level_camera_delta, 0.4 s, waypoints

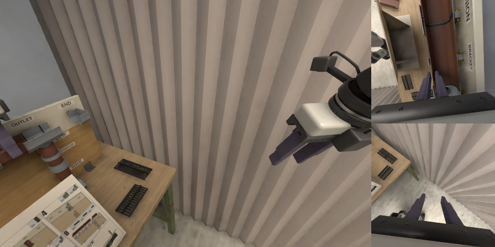R 242 263 255, -3 94 34, 99 0 10, 52. L -528 323 340, -1 100 -1, -91 0 40, 14. Base. Camera 658, 0 54 84, 100 0 0

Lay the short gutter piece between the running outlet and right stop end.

R491505498497504501473 L500487499500500500507 B499500500
